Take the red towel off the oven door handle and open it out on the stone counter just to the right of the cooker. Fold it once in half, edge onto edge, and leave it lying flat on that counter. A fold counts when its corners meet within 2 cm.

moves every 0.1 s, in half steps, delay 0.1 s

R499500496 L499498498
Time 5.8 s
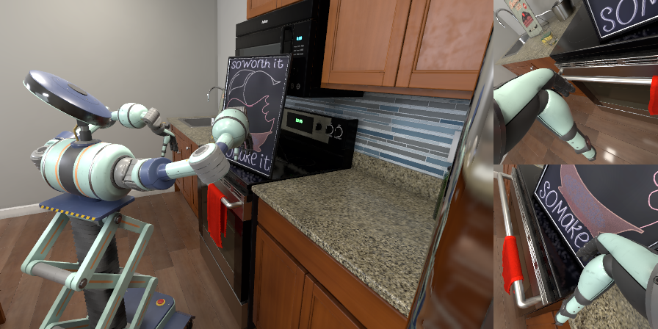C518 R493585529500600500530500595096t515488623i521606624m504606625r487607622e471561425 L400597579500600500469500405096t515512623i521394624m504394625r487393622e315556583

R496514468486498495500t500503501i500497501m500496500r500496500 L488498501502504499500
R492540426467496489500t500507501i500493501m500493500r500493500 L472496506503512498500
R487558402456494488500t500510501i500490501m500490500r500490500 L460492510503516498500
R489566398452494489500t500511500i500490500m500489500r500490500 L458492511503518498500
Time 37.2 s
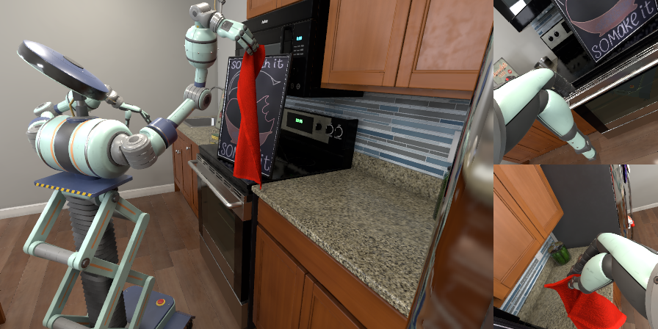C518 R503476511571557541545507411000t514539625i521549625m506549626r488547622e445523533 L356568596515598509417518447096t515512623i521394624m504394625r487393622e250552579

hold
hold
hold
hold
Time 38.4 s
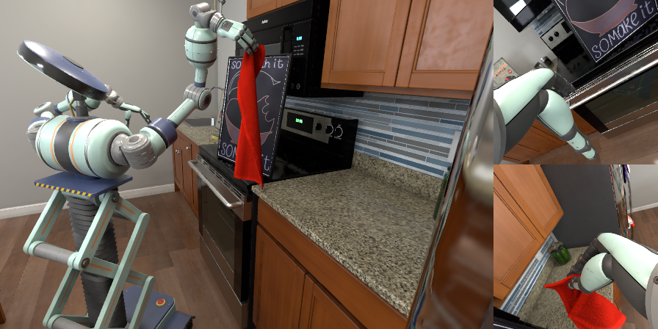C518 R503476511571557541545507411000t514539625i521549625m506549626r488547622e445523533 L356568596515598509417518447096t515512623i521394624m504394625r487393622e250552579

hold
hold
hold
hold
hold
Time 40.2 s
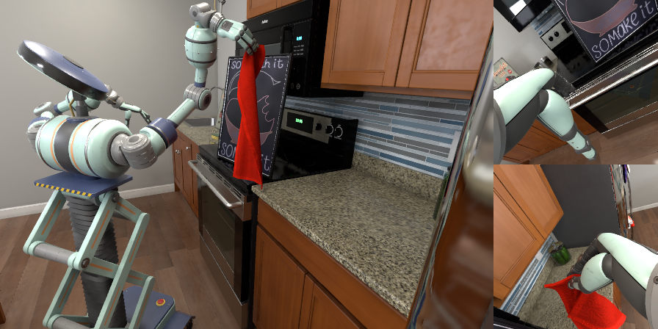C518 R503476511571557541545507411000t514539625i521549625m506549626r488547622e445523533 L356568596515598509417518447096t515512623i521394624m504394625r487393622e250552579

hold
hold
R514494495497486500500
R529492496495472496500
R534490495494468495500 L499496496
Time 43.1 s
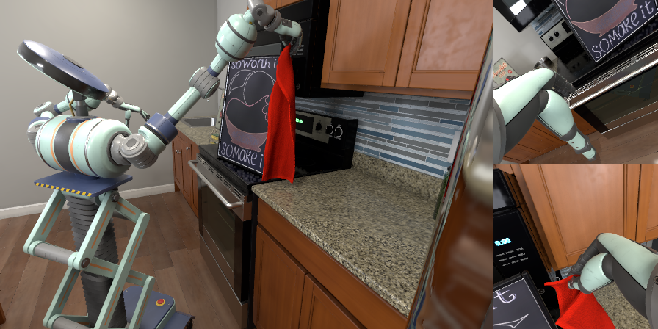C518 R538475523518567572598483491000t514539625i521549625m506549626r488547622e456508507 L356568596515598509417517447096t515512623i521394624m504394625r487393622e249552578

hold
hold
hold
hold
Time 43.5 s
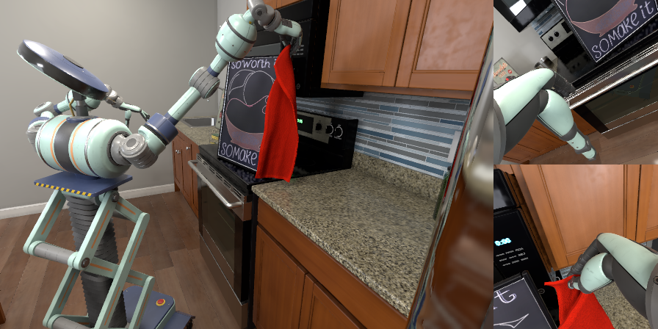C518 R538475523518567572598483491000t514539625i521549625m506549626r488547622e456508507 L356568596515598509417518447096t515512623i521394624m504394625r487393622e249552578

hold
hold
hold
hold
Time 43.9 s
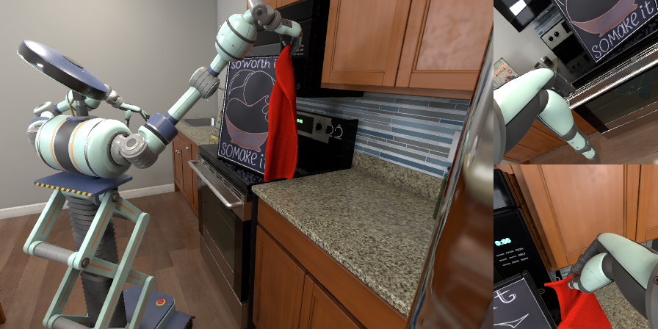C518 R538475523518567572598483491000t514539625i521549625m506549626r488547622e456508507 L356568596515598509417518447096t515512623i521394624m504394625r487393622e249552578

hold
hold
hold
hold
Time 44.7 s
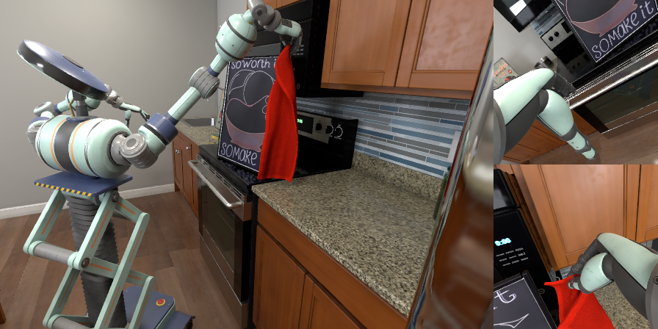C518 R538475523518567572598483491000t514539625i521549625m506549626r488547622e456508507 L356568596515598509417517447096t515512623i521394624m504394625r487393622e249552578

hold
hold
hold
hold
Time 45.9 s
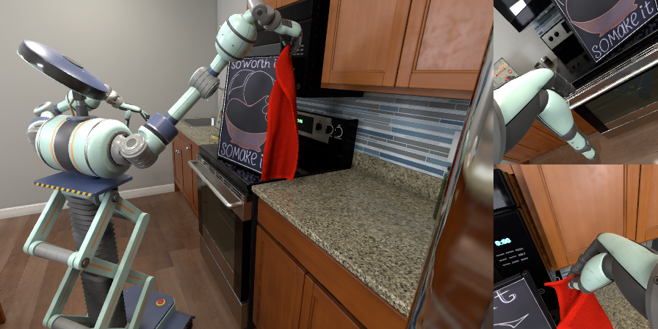C518 R538475523518567572598483491000t514539625i521549625m506549626r488547622e456508507 L356568596515598509417517447096t515512623i521394624m504394625r487393622e249552578

hold
hold
hold
hold
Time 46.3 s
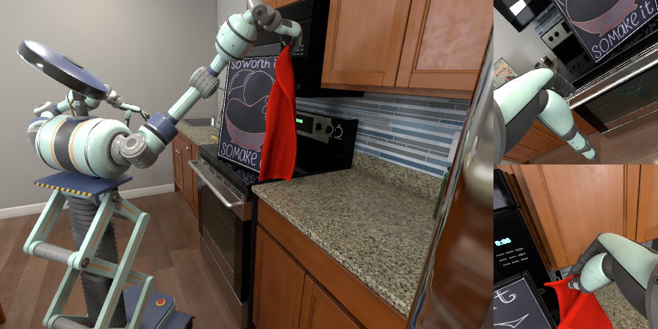C518 R538475523518567572598483491000t514539625i521549625m506549626r488547622e456508507 L356568596515598509417518447096t515512623i521394624m504394625r487393622e249552578

hold
hold
hold
hold
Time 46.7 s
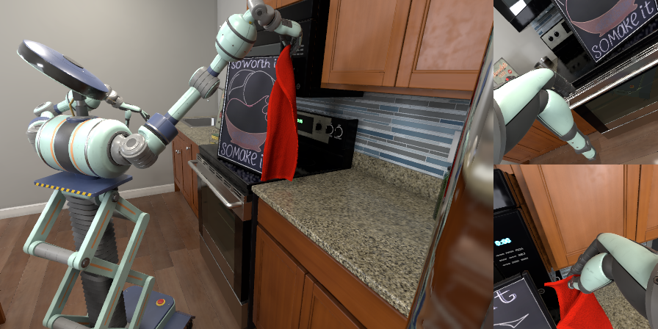C518 R538475523518567572598483491000t514539625i521549625m506549626r488547622e456508507 L356568596515598509417518447096t515512623i521394624m504394625r487393622e249552578

hold
hold
hold
hold
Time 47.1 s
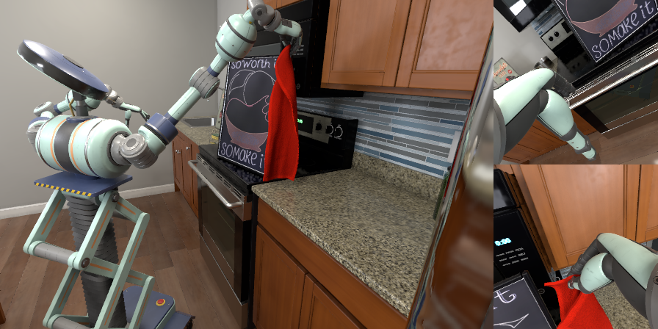C518 R538475523518567572598483491000t514539625i521549625m506549626r488547622e456508507 L356568596515598509417517447096t515512623i521394624m504394625r487393622e249552578

hold
hold
hold
hold
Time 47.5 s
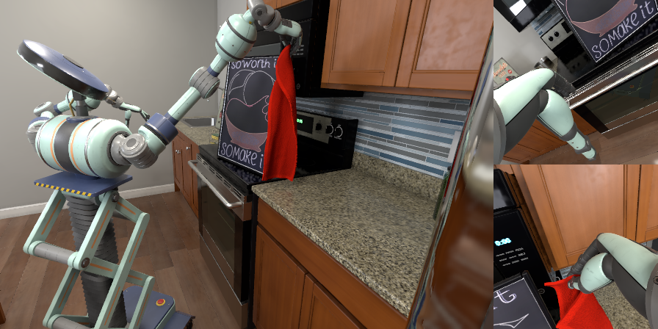C518 R538475523518567572598483491000t514539625i521549625m506549626r488547622e456508507 L356568596515598509417518447096t515512623i521394624m504394625r487393622e249552578

hold
hold
hold
hold
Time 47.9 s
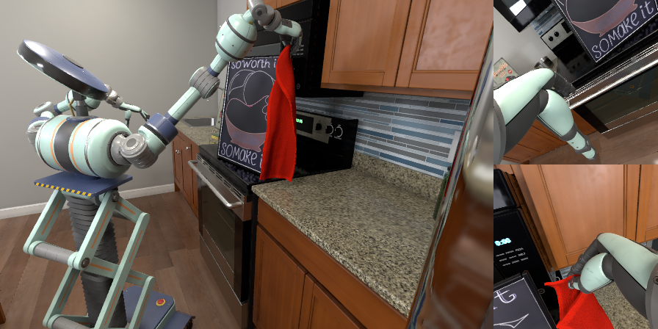C518 R538475523518567572598483491000t514539625i521549625m506549626r488547622e456508507 L356568596515598509417518447096t515512623i521394624m504394625r487393622e249552578

hold
hold
hold
hold
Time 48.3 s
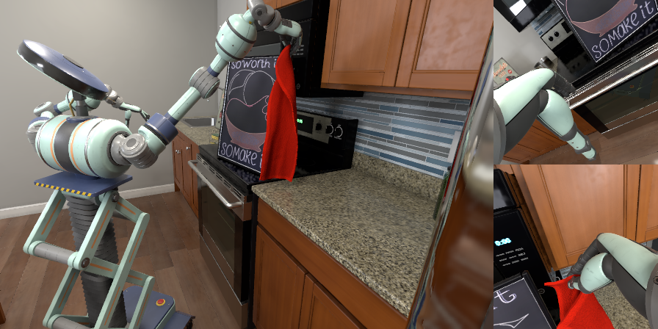C518 R538475523518567572598483491000t514539625i521549625m506549626r488547622e456508507 L356568596515598509417517447096t515512623i521394624m504394625r487393622e249552578

hold
hold
hold
hold
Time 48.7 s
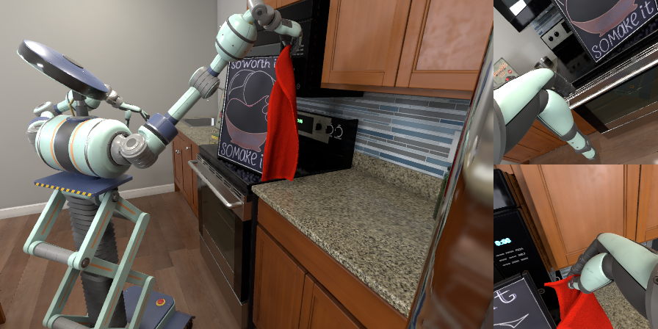C518 R538475523518567572598483491000t514539625i521549625m506549626r488547622e456508507 L356568596515598509417518447096t515512623i521394624m504394625r487393622e249552578

hold
hold
hold
hold
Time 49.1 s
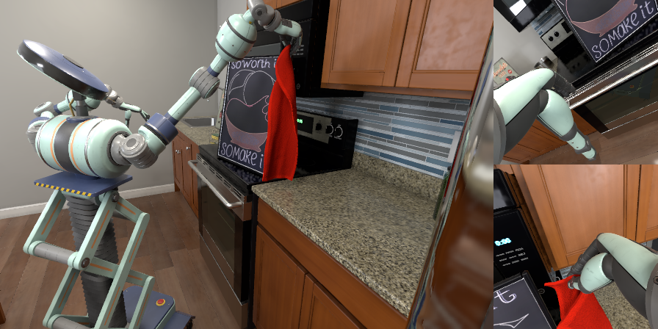C518 R538475523518567572598483491000t514539625i521549625m506549626r488547622e456508507 L356568596515598509417517447096t515512623i521394624m504394625r487393622e249552578

hold
hold
hold
hold
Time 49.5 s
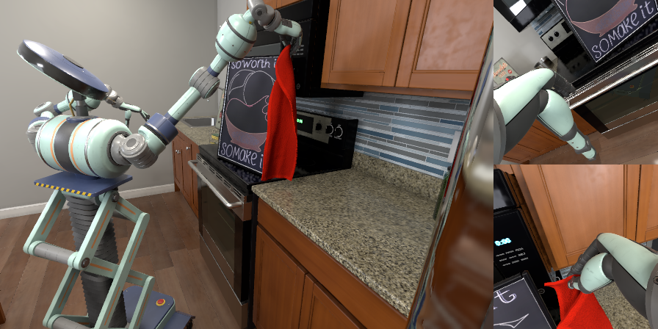C518 R538475523518567572598483491000t514539625i521549625m506549626r488547622e456508507 L356568596515598509417518447096t515512623i521394624m504394625r487393622e249552578

hold
hold
hold
hold
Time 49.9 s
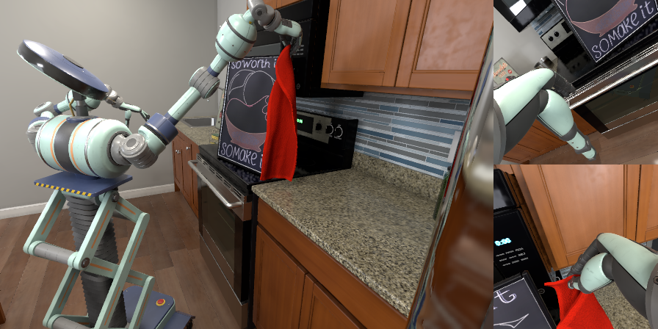C518 R538475523518567572598483491000t514539625i521549625m506549626r488547622e456508507 L356568596515598509417517447096t515512623i521394624m504394625r487393622e249552578

hold
hold
hold
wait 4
R504506512500494500500
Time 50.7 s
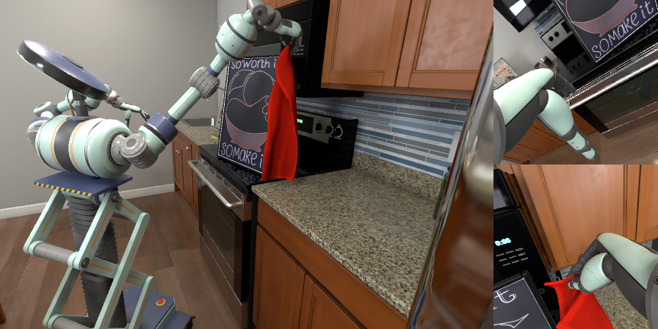C518 R538475523518567572598483491000t514539625i521549625m506549626r488547622e456508507 L356568596515598509417517447096t515512623i521394624m504394625r487393622e249552578

R510512527499490498500
R516518528499490498500
R518520517500490500500
R521526492500494500500
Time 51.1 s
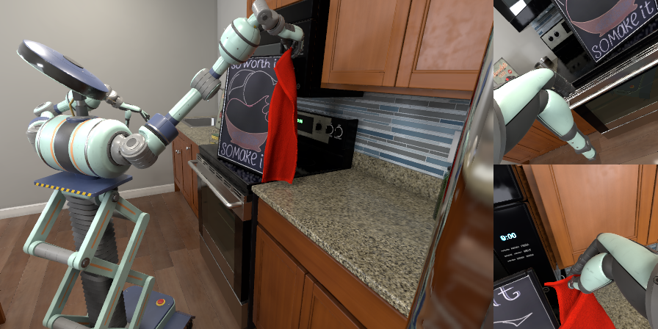C518 R541479529513567573598483499000t514539625i521549625m506549626r488547622e458510507 L356568596515598509417517447096t515512623i521394624m504394625r487393622e249552578

R528530467
R530536450
R533542441
R535546439
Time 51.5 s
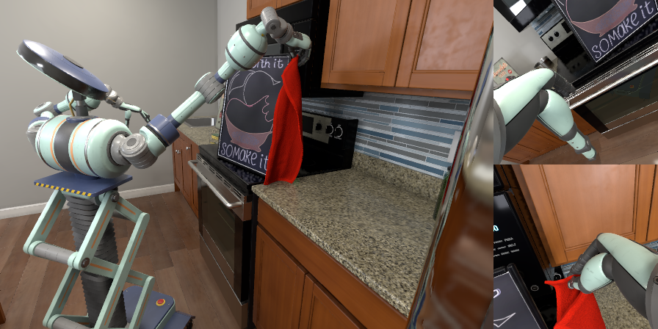C518 R548487520512567573598482500000t514539625i521549625m506549626r488547622e463514505 L356568596515598510417518447096t515512623i521394624m504394625r487393622e249552578

R533550441
R533552441500502500500
R532552439
R532554439500502500500
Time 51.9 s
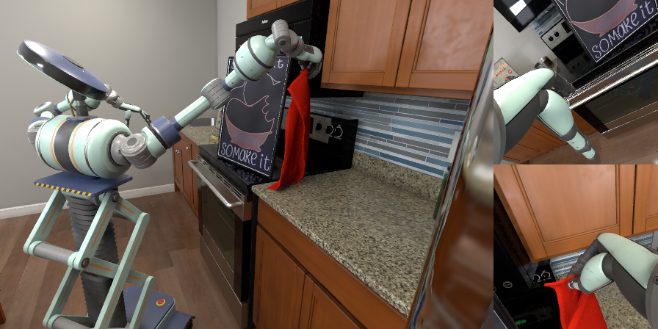C518 R556499507513567573598482499000t514539625i521549625m506549626r488547622e469519501 L356568596515598509417518447096t515512623i521394624m504394625r487393622e249552578

R532556439500504500500e522528493
R530558440500504500500
R529558439500504500500
R530558440499504498500
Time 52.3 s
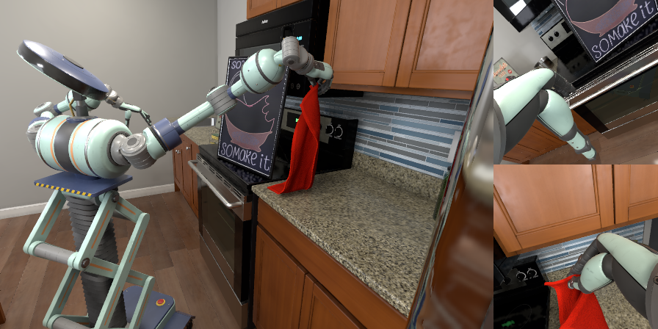C518 R563512494515567573598483496000t514539625i521549625m506549626r488547622e475524496 L356568596515598509417518447096t515512623i521394624m504394625r487393622e249552578

R530560440500504500500
R530560440500506500500
R530558440
R528558440500504500500
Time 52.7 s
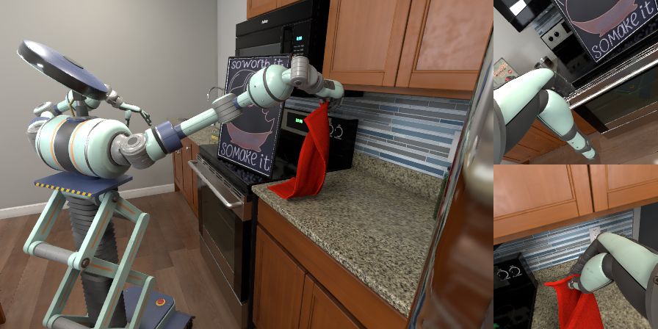C518 R570526481518567572598482493000t514539625i521549625m506549626r488547622e480531489 L356568596515598509417518447096t515512623i521394624m504394625r487393622e249552578

R528558440500506500500
R528556444500508500500
R527554445500508500500
R525550447500510500500
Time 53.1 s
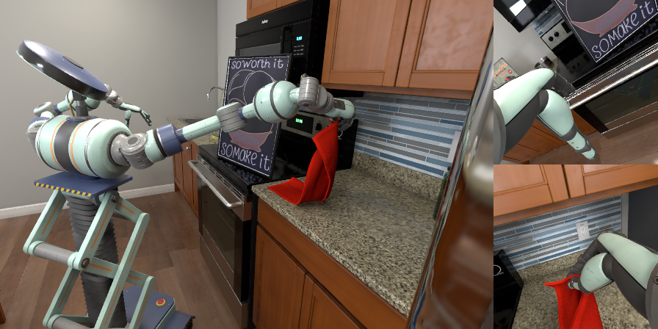C518 R576539469521567571598483487000t514539625i521549625m506549626r488547622e484538482 L356568596515598509417518447096t515512623i521394624m504394625r487393622e249552578

R523548451500510500500
R523550451500510500500e506524495
R523550448500512500500e507522492
R522548449500512500500
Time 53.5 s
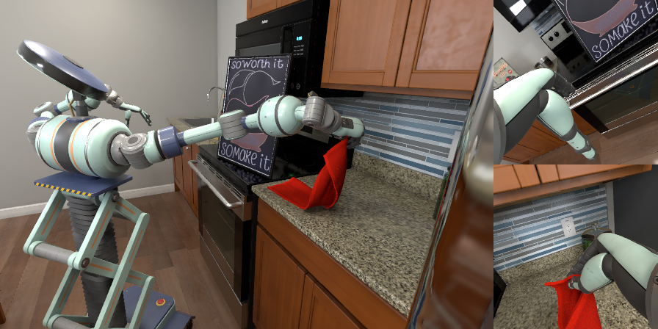C518 R582550458527567569596483479000t514539625i521549625m506549626r488547622e487543476 L356568596515598510417518447096t515512623i521394624m504394625r487393622e249552578

R520546453500510500500
R513526470500506500500
R504506489
hold
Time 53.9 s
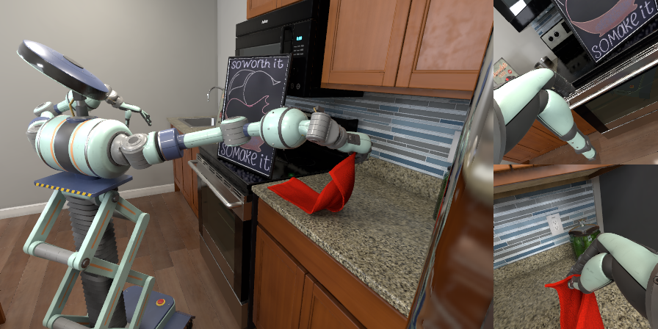C518 R585557452530567568595483475000t514539625i521549625m506549626r488547622e488546472 L356568596515598510417518447096t515512623i521394624m504394625r487393622e249552579

hold
hold
hold
R502498496
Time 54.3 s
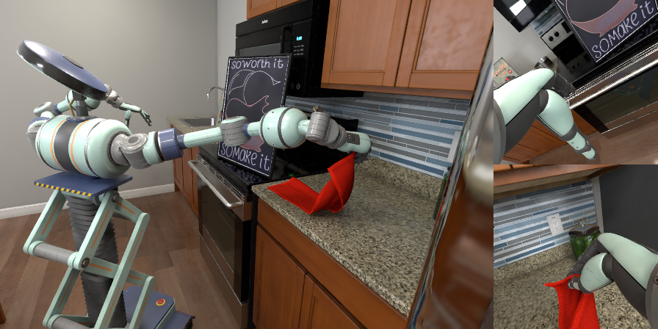C518 R585557452530567568595483475000t514539625i521549625m506549626r488547622e488546472 L356568596515598509417517447096t515512623i521394624m504394625r487393622e249552579

hold
R500496497
hold
hold
